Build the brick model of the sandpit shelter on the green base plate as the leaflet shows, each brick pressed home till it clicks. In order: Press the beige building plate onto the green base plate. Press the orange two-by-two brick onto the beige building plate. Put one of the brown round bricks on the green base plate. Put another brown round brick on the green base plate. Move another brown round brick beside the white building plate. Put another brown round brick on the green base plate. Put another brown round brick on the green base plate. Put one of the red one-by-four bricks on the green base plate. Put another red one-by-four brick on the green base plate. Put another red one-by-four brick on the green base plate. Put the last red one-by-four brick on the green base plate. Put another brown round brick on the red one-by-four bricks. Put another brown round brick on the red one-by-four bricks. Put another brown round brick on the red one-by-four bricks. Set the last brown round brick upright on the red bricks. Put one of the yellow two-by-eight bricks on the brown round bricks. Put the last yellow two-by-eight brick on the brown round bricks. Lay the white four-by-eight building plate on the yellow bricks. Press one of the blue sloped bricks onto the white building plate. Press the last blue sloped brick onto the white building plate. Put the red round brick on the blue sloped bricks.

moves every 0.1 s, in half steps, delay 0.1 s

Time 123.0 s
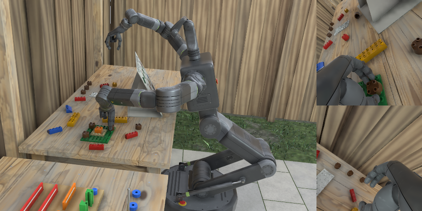C523 R438614733500600500401500511038t515520624i524573625m506573625r490540566l478539560e523590777 L454678593502600500509500400030t515477624i524431625m506433625r490457556l478458551e518616532

L560450518r500502507l500501503
L583460525l501502504
L597474531498500501500t500502500r500500504
L601486533r500500502l501501503
L595498530r500500502
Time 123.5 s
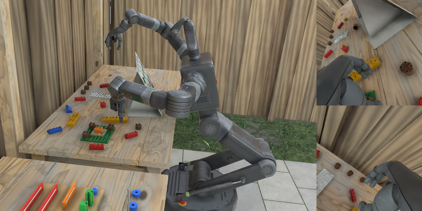C523 R438614733500600500401500511038t515520624i524573625m506573625r490540566l478539560e523590777 L468668597501600500510500400056t515489624i524418625m506418625r490460564l478461556e529620527

L583506525500500500500l500500502
L563514521
L543518514r500500501
L523512507l500500501
hold
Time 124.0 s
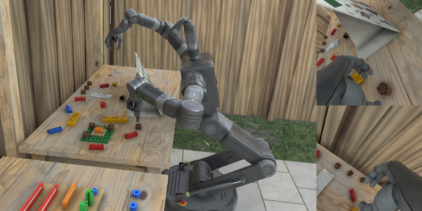C523 R438614733500600500401500511038t515520624i524573625m506573625r490540566l478539560e523590777 L486670603500600500510500400056t515489624i524418625m506418625r490460566l478461559e540629525

hold
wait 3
L502500499
hold
hold
hold
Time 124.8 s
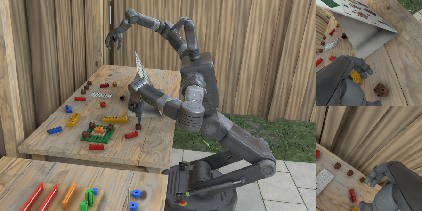C523 R438614733500600500401500511038t515520624i524573625m506573625r490540566l478539560e523590777 L487671603500600500510500400056t515489624i524418625m506418625r490460566l478461560e541630525

L503518501t500497500i500503500m500502500
L501538502t500495500i500505500m500505500
L502548503t500495500i500505500
L501540502t500495500i500505500m500505500
L503526501t500496500i500505500m500504500
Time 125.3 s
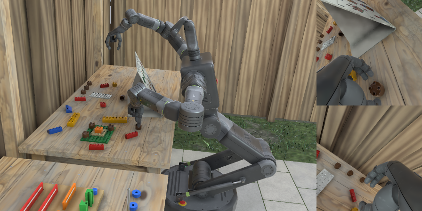C523 R438614733500600500401500511038t515520624i524573625m506573625r490540566l478539560e523590777 L487678603501600500510500400047t515485624i524423625m506423625r490460566l478461560e541630525

L502514499t500496500i500505500m500504500
L503504501501500502500t500496500i500504500m500504500
Lt499496500i500504500m500504500
Lt499496500i500504500m500504500
Lt500496500i500504500m500504500
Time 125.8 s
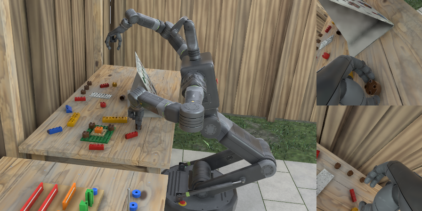C523 R438614733500600500401500511038t515520624i524573625m506573625r490540566l478539560e523590777 L487681603500600500509500400034t515478624i524430625m506429625r490460566l478461560e541631525

Lt500496500i500504500m500504500
Lt500496500i500504500m500504500
Lt500501500i499500500m500504500
L500496500t500496499i499502500m500501500
L499480498t501486496i499506498m500504498r500500498l501500498
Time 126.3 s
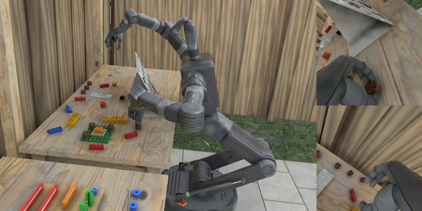C523 R438614733500600500401500511038t515520624i524573625m506573625r490540566l478539560e523590777 L487681603500600500509500400028t515477625i524434625m506434625r490460566l478461560e541631525

L493462492500504500500t502477493i499510497m500508496r500500497
L475454473500512500500t502475493i498512497m499510496l501499497
L452456454500520500500i498512496m499511496r500500497
L434464437500528500500t503477493r500500497l501500498
L425470428500532500500r500500497l500500498
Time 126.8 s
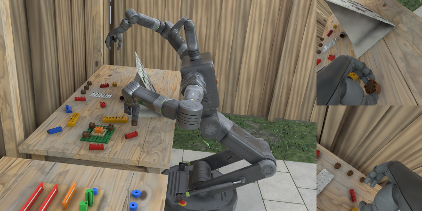C523 R438614733500600500401500511038t515520624i524573625m506573625r490540566l478539560e523590777 L481672597500600500500500400024t515473624i523434625m506434625r490460562l479460556e539628525

L422480423498534501500r500500497l500500498e436452514
L421486421498534501500e431456520
L421498421498534501500r499500497l500499498
L423504425500534500500
L433518435498528501500
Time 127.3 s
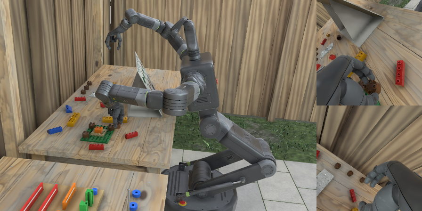C523 R438614733500600500401500511038t515520624i524573625m506573625r490540566l478539560e523589777 L461669578500600501473501404024t515473624i524434625m506434625r490460558l479460553e525617529

L447526450498522501500t502477493m500510496r500499499l500499498
L470530469498514501500
L486524485498508501500
L497514495r500499499
hold
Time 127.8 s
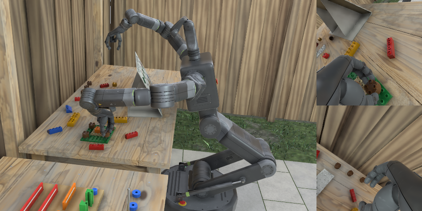C523 R438614733500600500401500511038t515520624i524573625m506573625r490540566l478539560e523590777 L452676569500600500459500409024t515473624i524434625m506434625r490459557l478459551e512614535

hold
Lr500498499
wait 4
L504496502
hold
hold
hold
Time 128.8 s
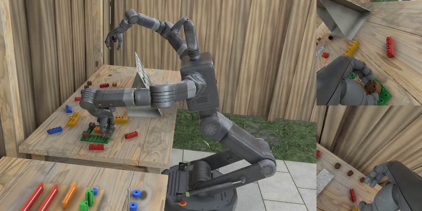C523 R438614733500600500401500511038t515520624i524573625m506573625r490540566l478539560e523590777 L452676569500600500459500409024t515473624i524434625m506434625r490457556l478458551e512614535

L500502500
L500506500499500498500
L502508499
L503506501
L503506501
L501508502
